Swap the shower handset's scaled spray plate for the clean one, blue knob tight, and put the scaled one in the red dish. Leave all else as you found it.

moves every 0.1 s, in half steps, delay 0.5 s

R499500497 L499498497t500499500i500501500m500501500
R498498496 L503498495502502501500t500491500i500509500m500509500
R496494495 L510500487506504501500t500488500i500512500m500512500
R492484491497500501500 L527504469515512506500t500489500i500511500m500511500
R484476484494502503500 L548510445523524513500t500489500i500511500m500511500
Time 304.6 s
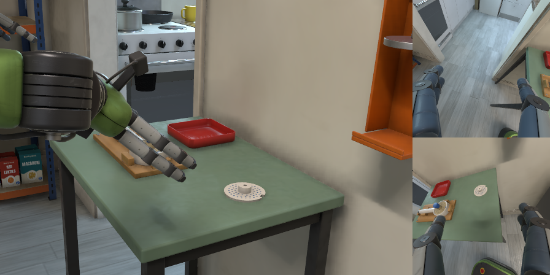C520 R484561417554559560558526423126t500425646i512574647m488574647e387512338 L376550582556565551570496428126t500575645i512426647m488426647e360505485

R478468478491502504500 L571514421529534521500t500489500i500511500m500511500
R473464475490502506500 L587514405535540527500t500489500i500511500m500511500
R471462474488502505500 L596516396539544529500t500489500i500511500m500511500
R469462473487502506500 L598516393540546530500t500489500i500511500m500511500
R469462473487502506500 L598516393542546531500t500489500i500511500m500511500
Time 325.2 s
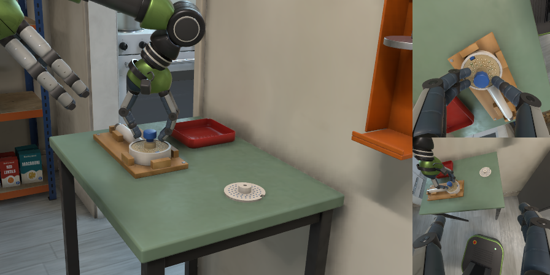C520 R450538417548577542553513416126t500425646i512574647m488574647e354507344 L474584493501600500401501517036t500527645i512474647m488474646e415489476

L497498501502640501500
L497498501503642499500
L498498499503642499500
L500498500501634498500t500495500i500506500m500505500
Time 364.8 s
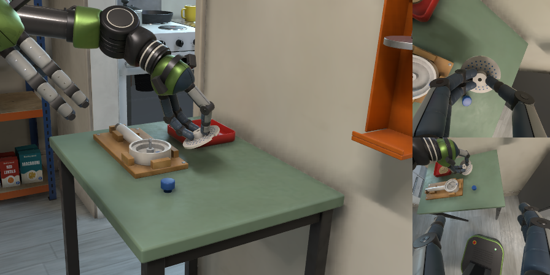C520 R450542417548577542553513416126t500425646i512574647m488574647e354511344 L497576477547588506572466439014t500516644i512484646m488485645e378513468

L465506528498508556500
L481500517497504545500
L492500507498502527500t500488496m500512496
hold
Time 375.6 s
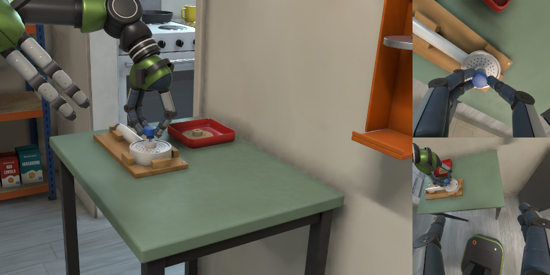C520 R450542417548577542553513416126t500425646i512574647m488574647e354511344 L474583493500600500587500451018t500518645i512482646m488482646e379512472

L498500499500522500500t500489496i500510497m500509497
L498500499500548500500t500487495i500512496m500512496
L497502498500586500500t500486495i500513496
L497502498500614500500
L497500498498632499500
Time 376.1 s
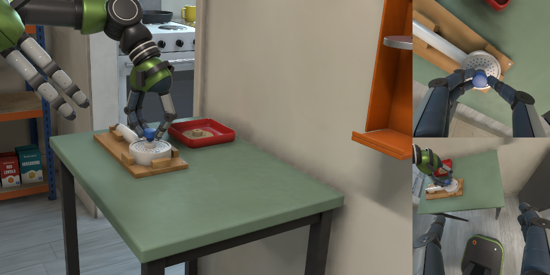C520 R450542417548577542553513416126t500425646i512574647m488574647e354511344 L475584493500600500587500451018t500518645i512482646m488482646e379512472

L497500498497640501500
L496500500497644501500
L496500500499644502500
L496500500499644502500
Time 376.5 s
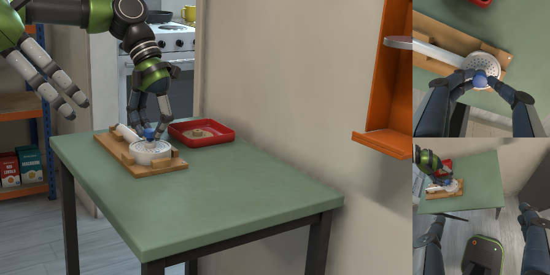C520 R450542417548577542553513416126t500425646i512574647m488574647e354511344 L474584493500600501569501428018t500518645i512483646m488483646e382511474

L496500500499644502500
L496500500499644502500
L497500501501644503500
L497500501501646503500
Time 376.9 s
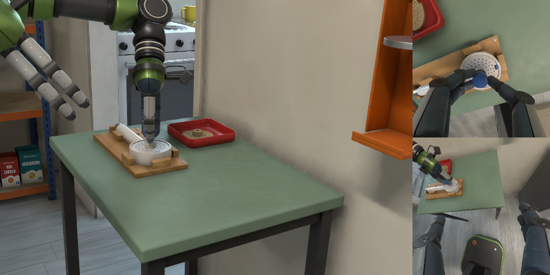C520 R450542417548577542553513416126t500425646i512574647m488574647e354511344 L474584493501600501497501400018t500518645i512483646m488483646e395505479

L497500501501646503500
L497500501501646503500
L497500501503644502500
L499500502503644502500
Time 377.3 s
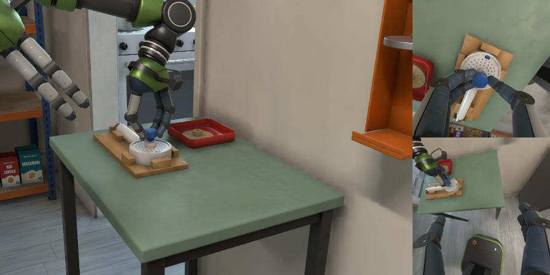C520 R450542417548577542553513416126t500425646i512574647m488574647e354511344 L474584493502600500426502433018t500518645i512483646m488483646e408497481

L499500502504644500500
L499502502502646501500
L499500502503646499500
L499500502503646499500
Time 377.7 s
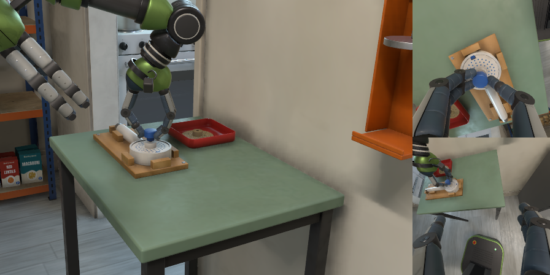C520 R450542417548577542553513416126t500425646i512574647m488574647e354511344 L474584493501600499400501509018t500518645i512483646m488483646e413495476

L499500502503644499500
L500500500503644499500
L498500499503644499500
L498500499502646497500
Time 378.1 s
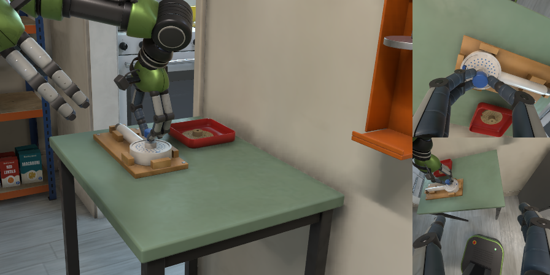C520 R450542417548577542553513416126t500425646i512574647m488574647e354511344 L474584493500600499438501578018t500518645i512483646m488483646e404501470

L498502499502642497500t500489496i500509497m500508497
L500500500503622495500t500496499i500503499m500503499
L500500500503592495500t500501500i500499500m500499500
L499500502502536497500t500502500i500498500m500498500
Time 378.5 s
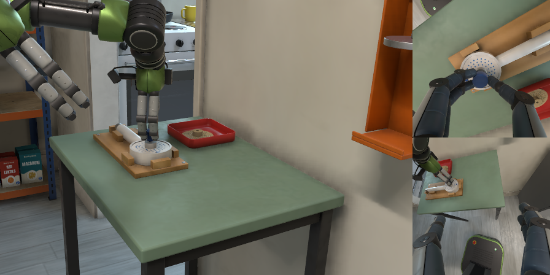C520 R450542417548577542553513416126t500425646i512574647m488574647e354511344 L474584493499600499514501599018t500518645i512483646m488483646e390509467

L499500502501482498500t500503500i500497500m500497500
L497500501498428499500t500504500i500496500m500496500
L497500501498392499500t500508500i500493500m500492500
L499498502501370498500t500506500m500494500
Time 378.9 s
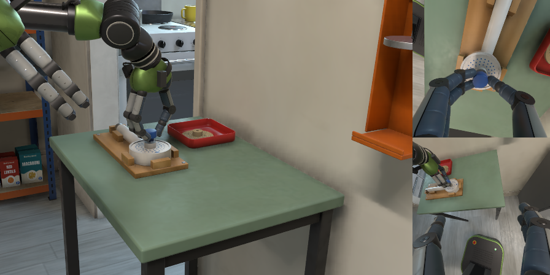C520 R450542417548577542553513416126t500425646i512574647m488574647e354511344 L474584493499600500579501562019t500519645i512483646m488483646e378513467

L499498502503358499500
L499496502503354499500
L499496502503354499500
L498496499502354501500
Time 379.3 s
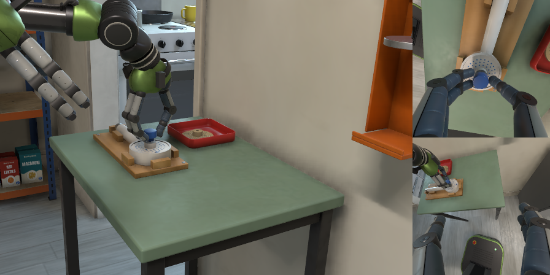C520 R450542417548577542553513416126t500425646i512574647m488574647e354511344 L474584493499600499571501570026t500522645i512479646m488479646e377513467

L498496499502354501500
L497496498500354500500
L496496500500354500500
L496496500499354502500
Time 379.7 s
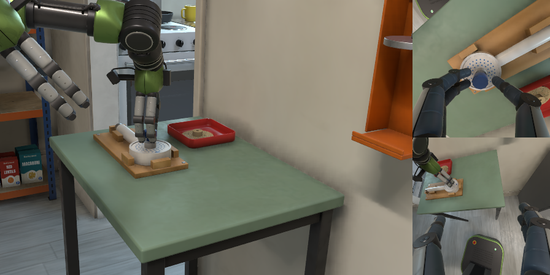C520 R450542417548577542553513416126t500425646i512574647m488574647e354511344 L474584493500600499500501600036t500528645i512474646m488474646e388510467

L496496500499354502500
L496496500499354502500
L496498500499354502500
L497498498497354501500
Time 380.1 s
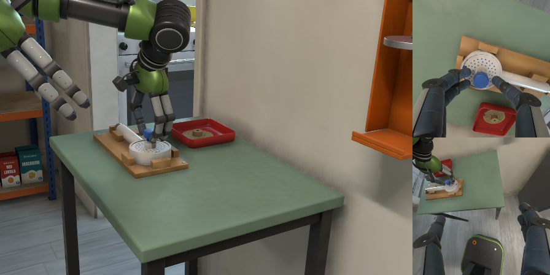C520 R450542417548577542553513416126t500425646i512574647m488574647e354511344 L474584493501600500426501567037t500528645i512474646m488474646e403502469

L498498499498354499500
L497498498498354499500
L499496497498354499500
L498496496498354499500
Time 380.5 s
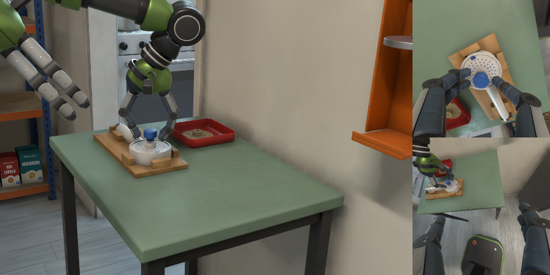C520 R450542417548577542553513416126t500425646i512574647m488574647e354511344 L474584493501600501400501491037t500528645i512474646m488474646e413495476

L499496497498354499500
L498498499498354499500
L498498499498354499500
L498498499498352499500
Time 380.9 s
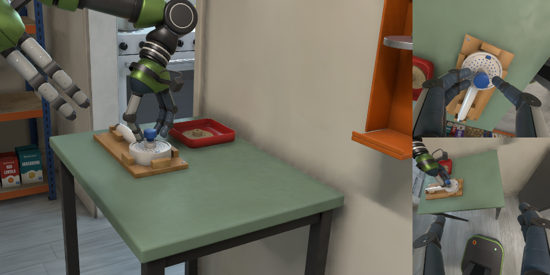C520 R450542417548577542553513416126t500425646i512574647m488574647e354511344 L474584493501600501440501420037t500528645i512474646m488474646e409497480

L498498499499354497500
L499498497499356497500
L498498499500360496500t500498500i500502500m500501500
L501498498500378496500t500489500i500510500m500510500
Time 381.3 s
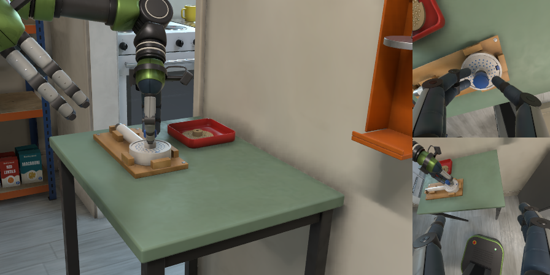C520 R450542417548577542553513416126t500425646i512574647m488574647e354511344 L474584493500600501518501402037t500528645i512474646m488474646e395505479

L501498498500400496500t500488500i500511500m500511500
L501498498499434497500t500490500i500510500m500510500
Lt500498499i500501500m500501500
L498498499500486500500t500493497i500504498m500504498
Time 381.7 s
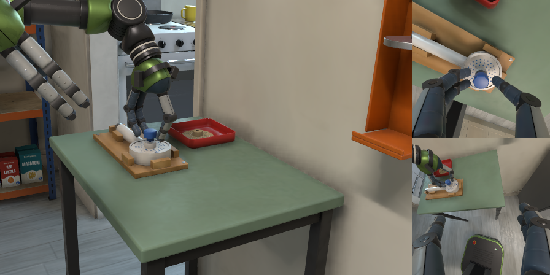C520 R450542417548577542553513416126t500425646i512574647m488574647e354511344 L474584493499600500585501447037t500528645i512474646m488474646e382511473

Lt500487494i500509496m500508496
Lt500486494i500510496m500510496
L498498499t500485494i500512496m500512496
L498498499500510500500
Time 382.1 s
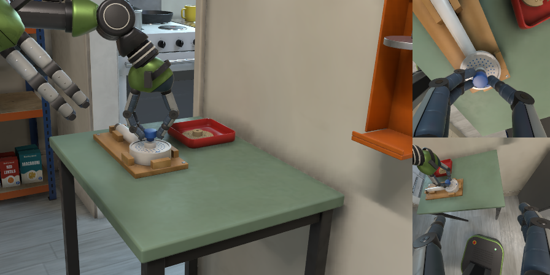C520 R450542417548577542553513416126t500425646i512574647m488574647e354511344 L475584493500600500600500499020t500519646i512482647m488481647e375513469

L498498499500530500500
L498498499500560500500
L498498499500592500500
L498498499500618500500
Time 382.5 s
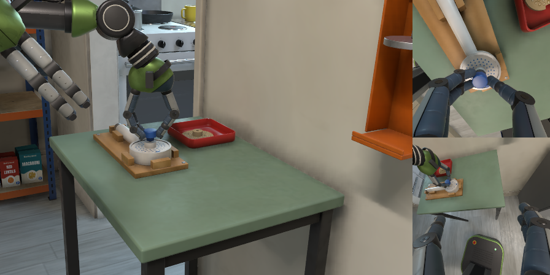C520 R450542417548577542553513416126t500425646i512574647m488574647e354511344 L475584493500600500600500502018t500517644i512482646m488482646e375513469

L498498499500634500500
L498498499498644499500
L497498498498646499500
L497498498498648499500
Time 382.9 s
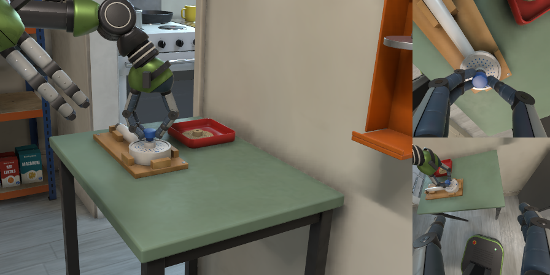C520 R450542417548577542553513416126t500425646i512574647m488574647e354511344 L474584493499600500598501482018t500517644i512483646m488482646e376513470

L496498500497648501500
L496498500499648502500
L496498500498646503500
L496498500499646502500
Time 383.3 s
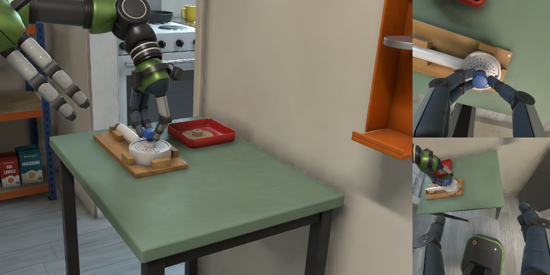C520 R450542417548577542553513416126t500425646i512574647m488574647e354511344 L474584493499600502560502420018t500517644i512483646m488482646e384511474

L495498501501646503500
L496498502501648503500
L496496502502648504500
L497496501502648504500
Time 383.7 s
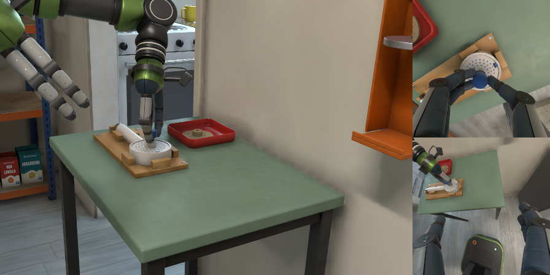C520 R450542417548577542553513416126t500425646i512574647m488574647e354511344 L474584493501600501481501402018t500518644i512483646m488482646e398504480

L499498502503648502500
L499498502503648502500
L498498503503648502500
L498498503503648502500
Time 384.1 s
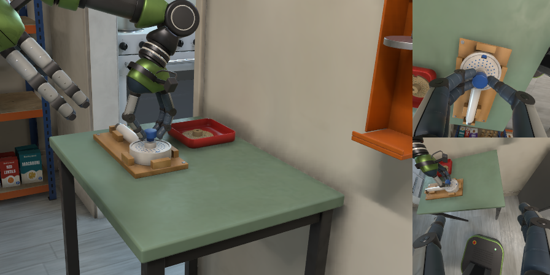C520 R450542417548577542553513416126t500425646i512574647m488574647e354511344 L474584493502600500415501448018t500518644i512483646m488482646e410496480

L499498502504648500500
L499498502503648499500
L499498502503646499500
L499498502503646499500
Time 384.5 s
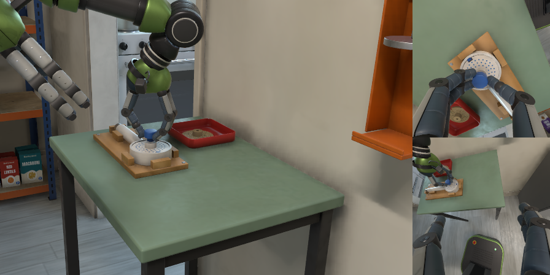C520 R450542417548577542553513416126t500425646i512574647m488574647e354511344 L474584493501600499404501528018t500518644i512483646m488482646e412496475

L500498500504648498500
L500498500504648498500
L500498500504646498500
L500498500502638497500t500490497i500509497m500508498
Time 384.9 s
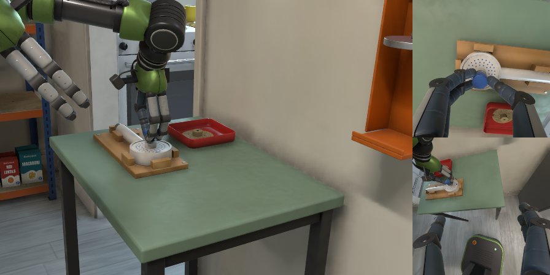C520 R450542417548577542553513416126t500425646i512574647m488574647e354511344 L474584493500600499456501590018t500518644i512483646m488482646e401504469

L500498500502618497500t500497499i500503499m500502499
L500498500502586497500t500501500i500499500m500499500
L500498500502530497500t500502500i500498500m500498500
L499498502502476497500t500503500i500496500m500497500
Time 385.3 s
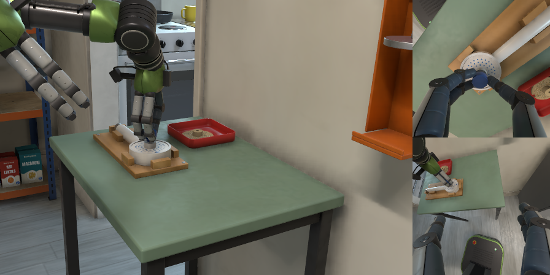C520 R450542417548577542553513416126t500425646i512574647m488574647e354511344 L474584493499600499537502593018t500518644i512483646m488482646e386511467

L497498501499424497500t500504500i500495500m500495500
L497498501498388499500t500507500i500493500m500493500
L500498500501368498500m500495500
L499498502503358499500
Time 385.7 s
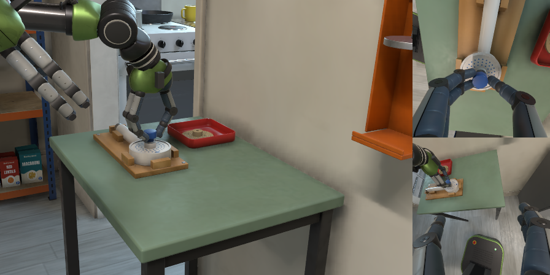C520 R450542417548577542553513416126t500425646i512574647m488574647e354511344 L474584493499600500585501553021t500519645i512482646m488481646e377513467

L500496500503354499500
L499496502502354501500
L497496501500354500500
L496496500500354500500
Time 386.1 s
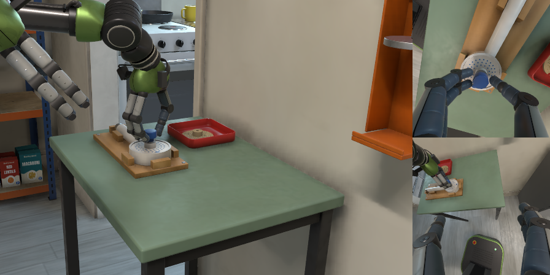C520 R450542417548577542553513416126t500425646i512574647m488574647e354511344 L474584493500600499556501583032t500525645i512476646m488476646e379513467

L496496500500354500500
L496496500501354503500
L497498498499354502500
L497498498499354502500
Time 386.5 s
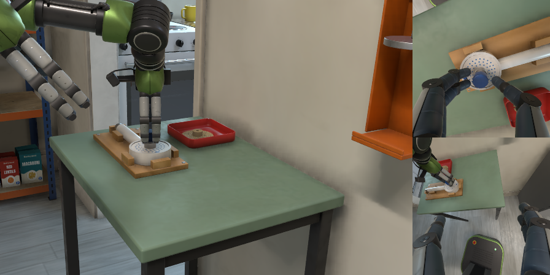C520 R450542417548577542553513416126t500425646i512574647m488574647e354511344 L474584493501600500478501597036t500527645i512474646m488474646e392508467

L497498498499354502500
L496496500499354502500
L496496500497354501500
L497496498498354499500
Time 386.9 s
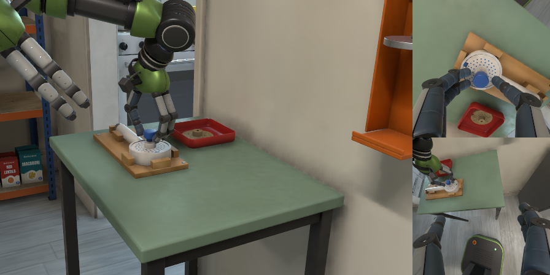C520 R450542417548577542553513416126t500425646i512574647m488574647e354511344 L474584493501600500413501549036t500527645i512474646m488474646e407500471

L498498499498354499500
L499498497498354499500
L499498497498354499500
L499498497498354499500
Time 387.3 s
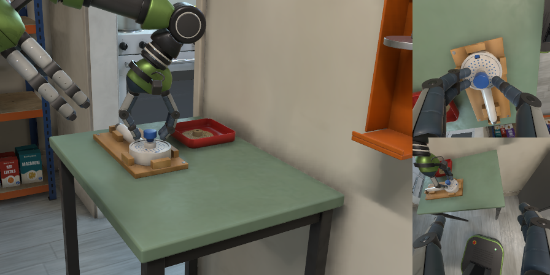C520 R450542417548577542553513416126t500425646i512574647m488574647e354511344 L474584493501600501405501469036t500527645i512474646m488474646e413494477

L498498499498352499500
L498498499498352499500
L498498499498354499500
L498498499499354497500
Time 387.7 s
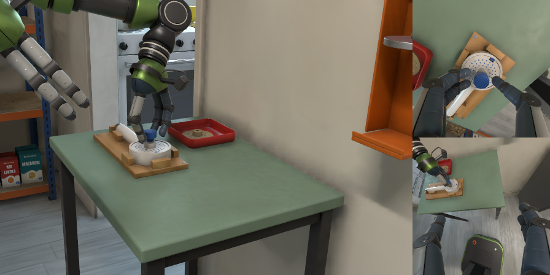C520 R450542417548577542553513416126t500425646i512574647m488574647e354511344 L474584493501600501459502409036t500527645i512474646m488474646e405499481

L498498499499356497500
L498498499500360496500t500498500i500503500m500502500
L501496498500380496500t500489500i500511500m500511500
L501498498500404496500i500512500
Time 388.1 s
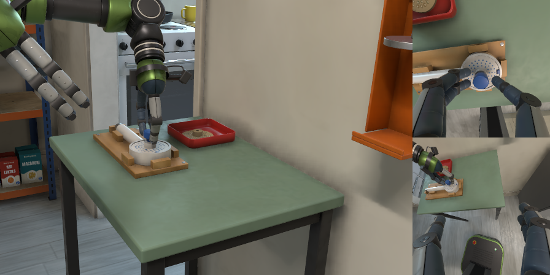C520 R450542417548577542553513416126t500425646i512574647m488574647e354511344 L474584493499600501541501409036t500527645i512474646m488474646e391507478

L501498498499438497500t500497500i500501500m500501500
Lt500496499i500503499m500503499
Lt500490496i500507497m500507497
Lt500486494i500512496m500511496
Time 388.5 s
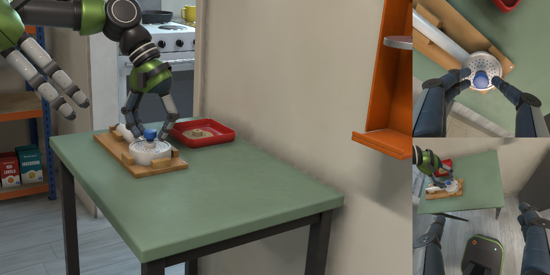C520 R450542417548577542553513416126t500425646i512574647m488574647e354511344 L474584493499600500594501467035t500526645i512475646m488475646e379512472

Lt500490496i500509497m500508498
Lt500489496i500510497m500510498
Lt500489496i500511497m500510497
L498498499500502500500t500488496
